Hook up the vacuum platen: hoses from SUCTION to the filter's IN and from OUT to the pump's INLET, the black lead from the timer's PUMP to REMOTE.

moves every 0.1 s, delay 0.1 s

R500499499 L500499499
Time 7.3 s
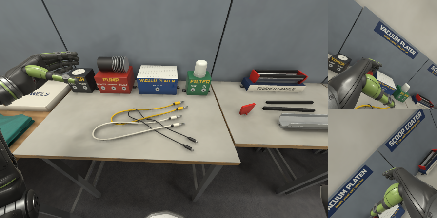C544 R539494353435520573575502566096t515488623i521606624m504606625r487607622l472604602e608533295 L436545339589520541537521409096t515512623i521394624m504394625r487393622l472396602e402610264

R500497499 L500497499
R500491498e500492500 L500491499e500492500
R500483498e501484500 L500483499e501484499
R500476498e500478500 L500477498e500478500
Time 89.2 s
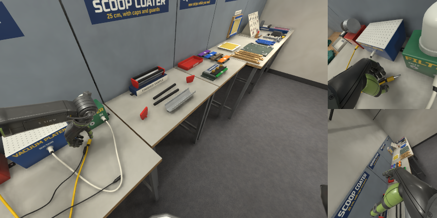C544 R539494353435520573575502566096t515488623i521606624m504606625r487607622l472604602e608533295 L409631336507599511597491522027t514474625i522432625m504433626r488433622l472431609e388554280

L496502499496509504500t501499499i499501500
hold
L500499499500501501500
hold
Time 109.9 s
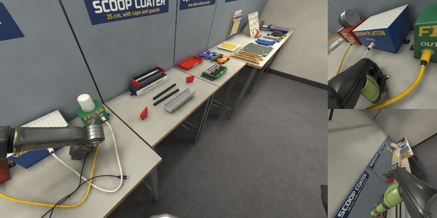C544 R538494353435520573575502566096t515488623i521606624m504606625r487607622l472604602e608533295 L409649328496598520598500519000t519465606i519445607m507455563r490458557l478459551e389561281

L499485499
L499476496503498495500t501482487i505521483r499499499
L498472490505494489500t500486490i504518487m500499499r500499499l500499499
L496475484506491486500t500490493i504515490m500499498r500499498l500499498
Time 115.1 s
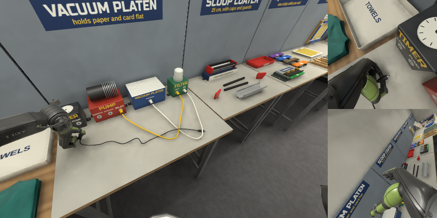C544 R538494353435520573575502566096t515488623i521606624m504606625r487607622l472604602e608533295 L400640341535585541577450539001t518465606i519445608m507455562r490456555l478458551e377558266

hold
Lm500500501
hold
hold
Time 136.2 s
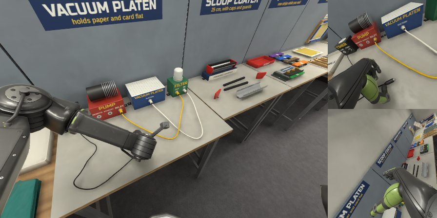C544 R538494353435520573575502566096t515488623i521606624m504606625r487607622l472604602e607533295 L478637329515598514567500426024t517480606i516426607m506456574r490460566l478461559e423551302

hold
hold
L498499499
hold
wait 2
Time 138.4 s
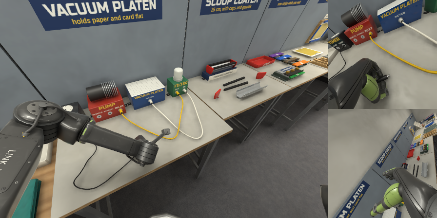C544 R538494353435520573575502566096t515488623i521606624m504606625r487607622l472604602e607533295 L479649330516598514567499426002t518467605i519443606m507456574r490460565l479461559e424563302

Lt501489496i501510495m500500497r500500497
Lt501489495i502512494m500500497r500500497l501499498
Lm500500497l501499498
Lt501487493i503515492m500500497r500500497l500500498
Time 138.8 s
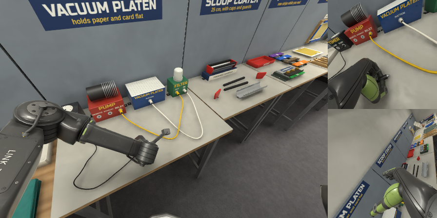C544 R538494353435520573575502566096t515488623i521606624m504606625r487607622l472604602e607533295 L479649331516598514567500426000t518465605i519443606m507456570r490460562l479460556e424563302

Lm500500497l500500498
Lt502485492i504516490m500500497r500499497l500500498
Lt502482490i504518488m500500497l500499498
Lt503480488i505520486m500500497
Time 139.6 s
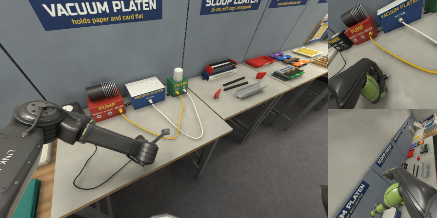C544 R538494353435520573575502566096t515488623i521606624m504606625r487607622l472604602e607533295 L479649331516598514567500426000t518464605i519444607m507456563r490459556l478458551e424563302

hold
hold
L499489499
L497479499500498499500
L490473501501491497500
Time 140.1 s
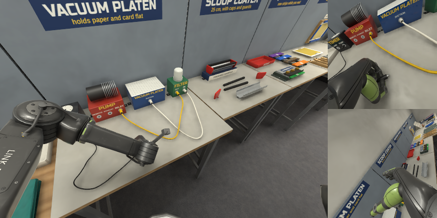C544 R538494353435520573575502566096t515488623i521606624m504606625r487607622l472604602e607533295 L479647330516598514567499426000t518464605i519443607m507455563r490457556l478458551e423562302

L482473503501483495500
L473478506501478493500
L466484507501476491500
L462489509500476491500
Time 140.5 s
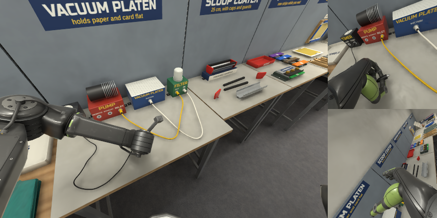C544 R538494353434520573575502566096t515488623i521606624m504606625r487607622l472604602e607533295 L472637332519596519582495443000t518464605i519443607m507455563r490457556l478458551e416557300

L460492510500477491500
L459496511500477490500
L458499511499477489500
L457500512499477489500
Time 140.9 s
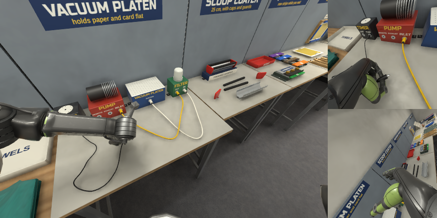C544 R538494353434520573575502566096t515488623i521606624m504606625r487607622l472604602e607533295 L456634337524593526595482475000t518464605i519443607m507455563r490457556l478458551e403557293

L458501513499477489500
L458504513498477489500
L460505513498478488500
L463507514498479487500
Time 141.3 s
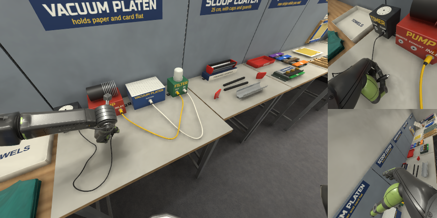C544 R539494353434520573575502566096t515488623i521606624m504606625r487607622l472604602e608533295 L438635344529590534594466509000t518464605i519443607m507455563r490457556l478458551e393559285

L467508514498480488500
L475508513499484491500
L485507510499490494500
L493503505500495497500
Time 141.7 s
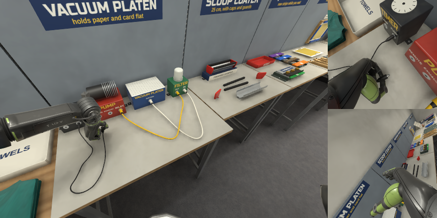C544 R539494353435520573575502566096t515488623i521606624m504606625r487607622l472604602e608533295 L425638349533586540581453534000t518464605i519443607m507455563r490457556l478458551e389562281

hold
L500499499500500500500
hold
hold
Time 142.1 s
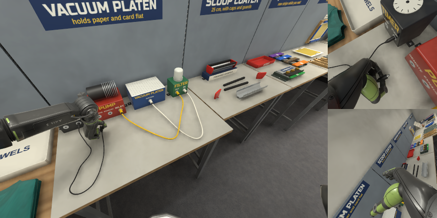C544 R538494353435520573575502566096t515488623i521606624m504606625r487607622l472604602e608533295 L422639352534585542577450540000t518464605i519443607m507455563r490457556l478458551e389563280

Lt503477485i505524481
hold
L501498499
hold
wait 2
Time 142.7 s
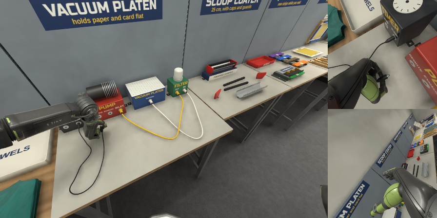C544 R538494353435520573575502566096t515488623i521606624m504606625r487607622l472604602e608533295 L422639352534585541577450540000t518464605i519443607m507455563r490457556l478458551e389563281

L496500508
L491501517
L488501525e513500512
L486500528
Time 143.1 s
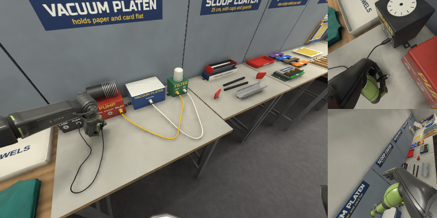C544 R538494353435520573575502566096t515488623i521606624m504606625r487607622l472604602e608533295 L420640357534585541577450540000t518464605i519443607m507455563r490457556l478458551e391563282

L487499525
L491500518500500499500
L493499513
L494498509
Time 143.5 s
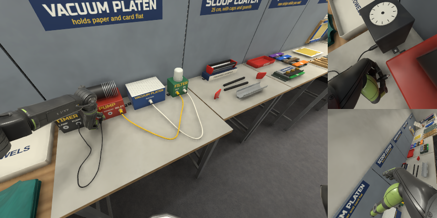C544 R538494353435520573575502566096t515488623i521606624m504606625r487607622l472604602e608533295 L415641367534585541577450540000t518464605i519444607m507455563r490457556l478458551e396564287

L496497507
L498498505
L499498503
hold
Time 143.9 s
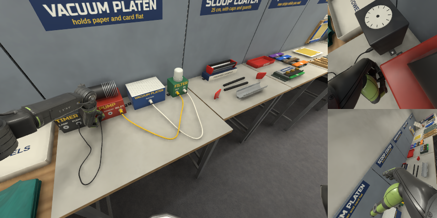C544 R539494352435520573575502566096t515488623i521606624m504606625r487607622l472604602e608533295 L413640370534585541577450540000t517464605i519443607m507455563r490457556l478458551e399565289

hold
L499497504
L498496506
L498496507
L498496507
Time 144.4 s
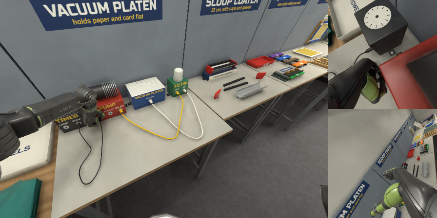C544 R538494353435520573575502566096t515488623i521606624m504606625r487607622l472604602e608533295 L413640370534585541577450540000t517464605i519443607m507455563r490457556l478458551e400565290

L498497508
L498496507t504478486i506524480
L498496507t505477484i506524482
hold
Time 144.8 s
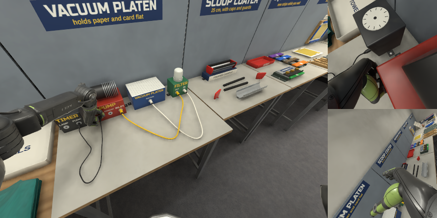C544 R538494353435520573575502566096t515488623i521606624m504606625r487607622l472604602e608533296 L412640372534585540577450540000t516463605i519443607m507455563r490457556l478458551e401566292

hold
L499497503
L500498500
L501498497
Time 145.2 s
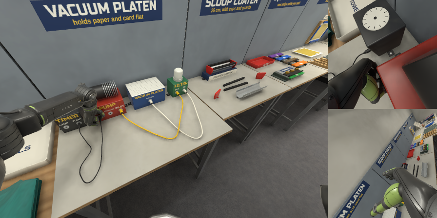C544 R538494353435520573575502566096t515488623i521606624m504606625r487607622l472604602e607533296 L412640372534585541577450540000t516463605i518443607m507455563r490457556l478458551e401566292

L502499496
hold
hold
Lt502482489i504519487
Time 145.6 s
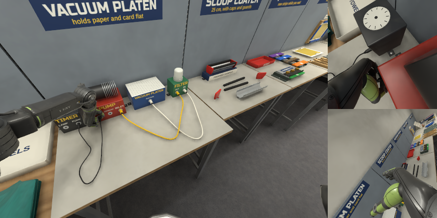C544 R538494353435520573575502566096t515488623i521606624m504606625r487607622l472604602e608533295 L413640370534585541577450540000t518464605i519443607m507455563r490457556l478458551e400565289

Lt500493497i501507497
Lt500501500i500499500
Lt500503500i500497500
L502499498t500505499i500496499
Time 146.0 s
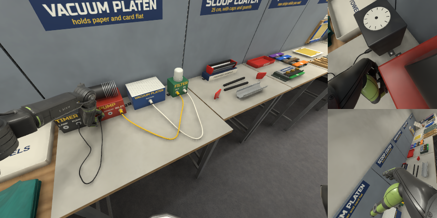C544 R539494352435520573575502566096t515488623i521606624m504606625r487607622l472604602e608533295 L413640370534584541577450540002t518465606i518442608m507455563r490457556l478458551e399565289

Lt498517501i498483499m500501505r500502504l501502502
Lt498515501i497481499m500502507r500501504l501503503
Lt499510501i498487499m500501509r500502507l501502506
Li500497500r500500504l500501503
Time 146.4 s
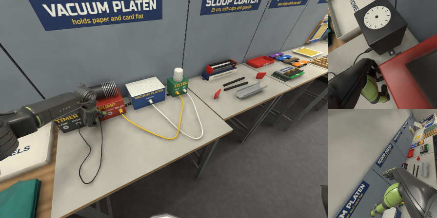C544 R539494352435520573575502566096t515488623i521606624m504606625r487607622l472604602e608533295 L413640370534585541577450540025t516480606i516425607m507457568r490459559l479461553e399565289

Li500502501m500499504r500500504l500500502
Li500502501r500500502l500500502
Lm500500502r500500502
L499497497r500500502
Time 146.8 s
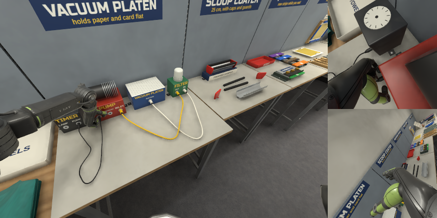C544 R539494353435520573575502566096t515488623i521606624m504606625r487607622l472604602e608533295 L413640370534585541577450540026t517481606i516425608m507456573r490459564l478461557e399565289

L499492491l501500502
L499485484501501502500r500501501
L502478475503501508500r500501501
L507474469504501515500
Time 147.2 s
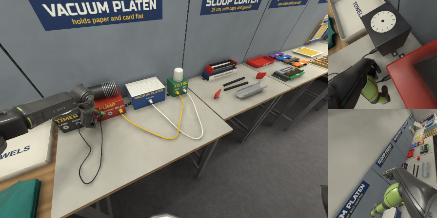C544 R538494352434520573575502566096t515488623i521606624m504606625r487607622l472604602e608533295 L413636366532585542578451539025t517481606i516425608m507457574r490459566l479461559e396563287

L512471467505501522500
L516470469506502526500
L520468471506505525500
L522467472504507523500
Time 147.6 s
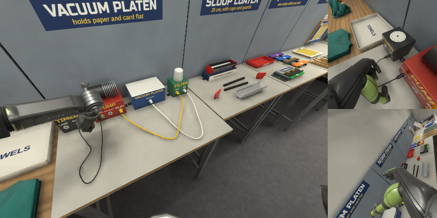C544 R539494353435520573575502566096t515488623i521606624m504606625r487607622l472604602e608533295 L417626354509588548590472534025t517481606i516425608m507457574r490460566l479461560e391555284

L522466473501508518500
L521467476499508512500e510474506
L517473481498507506500e508471503
L512481487498505503500e505479501
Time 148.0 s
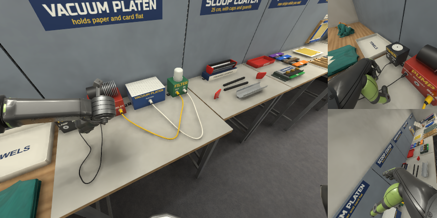C544 R538494353435520573575502566096t515488623i521606624m504606625r487607622l472604602e608533295 L426610342492586551598497521025t517481606i516425608m507457574r490460566l479461560e395546286

L506490493
hold
hold
hold
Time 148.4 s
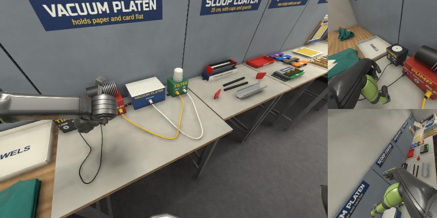C544 R538494353435520573575502566096t515488623i521606624m504606625r487607622l472604602e608533295 L428607340492587550598498518025t517481606i516425608m507457574r490460566l479461560e396541287

hold
hold
hold
hold
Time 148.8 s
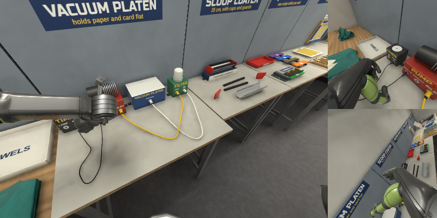C544 R538494353435520573575502566096t515488623i521606624m504606625r487607622l472604602e608533295 L428607340492587549598498518025t517481606i516425608m507457574r490460566l479461560e396541287

hold
hold
hold
hold
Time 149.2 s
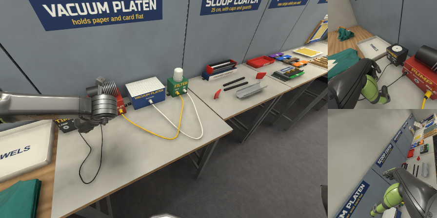C544 R538494353435520573575502566096t515488623i521606624m504606625r487607622l472604602e608533295 L428607340492587549598498518025t517481606i516425608m507457574r490460566l479461560e396541287

done
